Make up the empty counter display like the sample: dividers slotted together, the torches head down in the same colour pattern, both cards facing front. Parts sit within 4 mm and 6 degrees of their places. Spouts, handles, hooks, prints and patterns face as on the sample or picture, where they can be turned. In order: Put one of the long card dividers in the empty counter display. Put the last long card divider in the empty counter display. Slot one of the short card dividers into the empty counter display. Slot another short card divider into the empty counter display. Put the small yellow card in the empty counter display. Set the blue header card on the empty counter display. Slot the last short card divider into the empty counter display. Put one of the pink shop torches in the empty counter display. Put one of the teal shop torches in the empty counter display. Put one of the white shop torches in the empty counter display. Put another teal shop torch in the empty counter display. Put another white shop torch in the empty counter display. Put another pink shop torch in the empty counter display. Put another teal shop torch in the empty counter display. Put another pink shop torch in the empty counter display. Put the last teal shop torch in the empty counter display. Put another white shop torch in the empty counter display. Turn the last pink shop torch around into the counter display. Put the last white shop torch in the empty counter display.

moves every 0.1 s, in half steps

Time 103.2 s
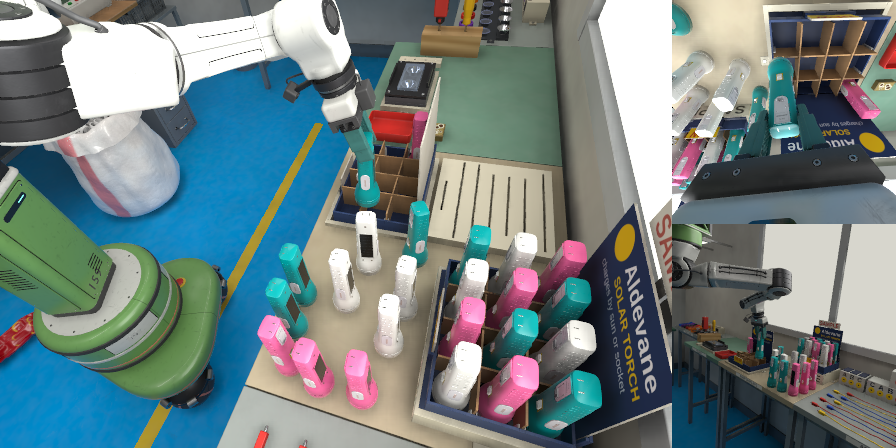C551 R505610381530595495517500599038e430532320

R576500571499516498500e588512571
R576498571501516497500e582512572
R575500572502516499500e577512576
R572504569500514500500e570514580
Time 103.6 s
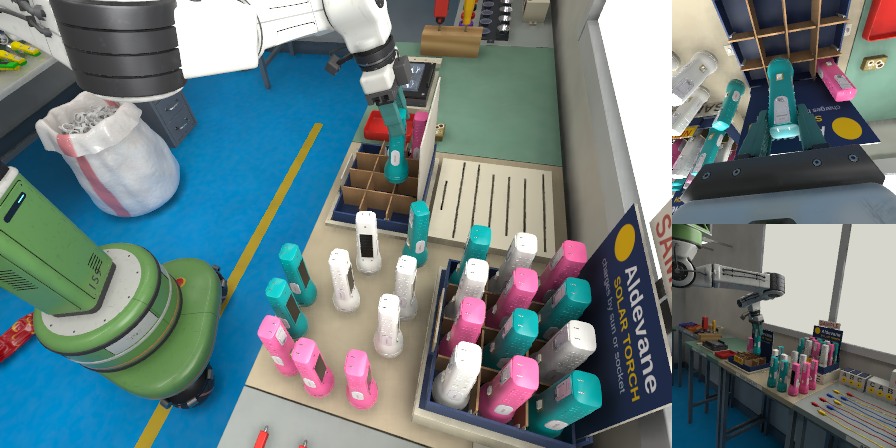C551 R521611396529595492528500596038e448534336

R565510562499510498500
R547508543
R526512523
R511508509
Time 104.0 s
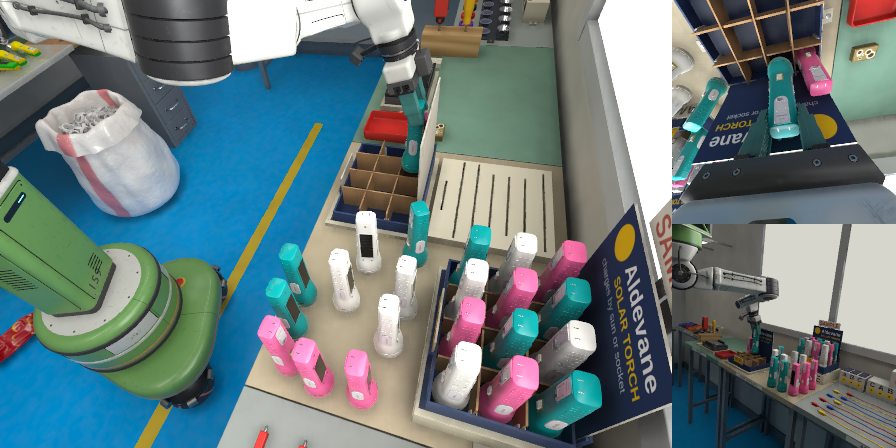C551 R530613405529595490531500595038e457538348

hold
hold
hold
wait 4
R499504498
